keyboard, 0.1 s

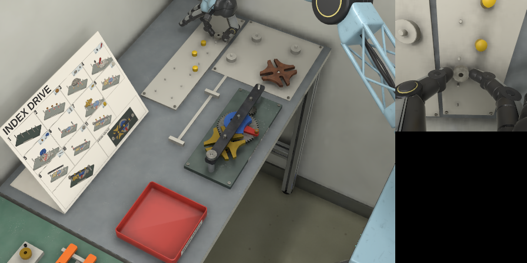R 73 1353 1532, -1 100 1, -87 -1 49, 26, tips 0 -26 176, 30 124 157, 0 23 178, -30 124 157. Base. Camera 1371, 0 78 63, 100 0 0

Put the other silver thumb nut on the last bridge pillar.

> x16 thumb 0 -2 -1 middle 0 1 -1
